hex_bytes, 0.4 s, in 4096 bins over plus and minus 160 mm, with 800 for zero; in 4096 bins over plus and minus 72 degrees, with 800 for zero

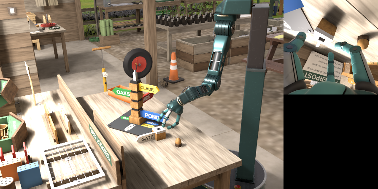R 98 800 1491, -51 82 -24, 43 0 -90, 66, tips 0 -80 153, 19 11 153, -19 11 153. Base. Camera 892, -2 38 93, 100 5 0

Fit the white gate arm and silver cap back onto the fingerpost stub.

8447F48ED8098028078E8800800800800800800800800800800800800
